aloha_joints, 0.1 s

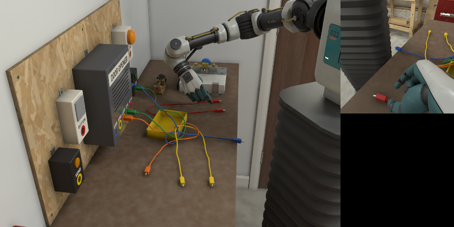R joints -8 70 88 116 -102 -62, 217 -443 61, -58 17 -80, 28 96 0, 12, tips 15 28 124, 15 67 125, 7 43 74, -9 40 66, -21 39 59. Torso joints 388. Base. Camera 792 683 700, -30 -82 -49, -93 35 -2
[-0.147, 1.230, 1.534, 2.031, -1.774, -1.090, 0.12, 0.015, 0.028, 0.124, 0.015, 0.067, 0.125, 0.007, 0.043, 0.074, -0.009, 0.040, 0.066, -0.021, 0.039, 0.059, 0.388, 0.000, 0.000, 0.000]

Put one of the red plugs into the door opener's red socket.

[-0.167, 1.241, 1.544, 2.039, -1.756, -1.094, 0.12, 0.014, 0.028, 0.124, 0.015, 0.066, 0.125, 0.007, 0.043, 0.073, -0.009, 0.040, 0.066, -0.021, 0.039, 0.059, 0.388, 0.000, 0.000, 0.000]
